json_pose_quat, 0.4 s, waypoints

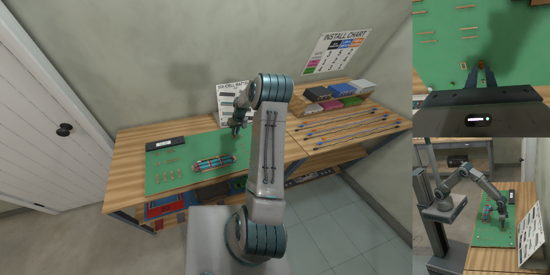R 615 -50 67, 0 -1 -100, -25 97 -1, 18. Base. Camera 2 149 720, 66 -1 -75, -2 -100 0
{"arm": {"position": [0.615, -0.050, 0.067], "rotation": [0.001, -0.128, 0.992, -0.003], "gripper": 0.018}, "base": [0.000, 0.000, 0.000]}

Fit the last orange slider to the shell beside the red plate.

{"arm": {"position": [0.616, -0.050, 0.051]}}
